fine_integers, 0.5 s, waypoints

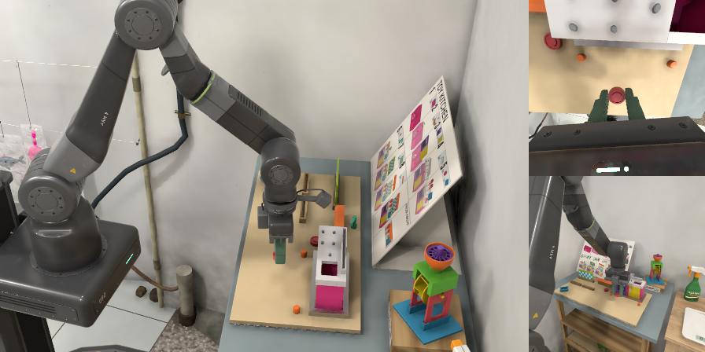R 499 76 80, 1 1 -100, 32 -95 0, 26. Base. Camera 803 -1018 1090, -24 78 -58, 95 30 0
49875,7611,8038,-30948,-5150,-127,2599,0,0,0

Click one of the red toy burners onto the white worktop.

55580,9155,16615,-30962,-5147,-61,10,-2,-1,0
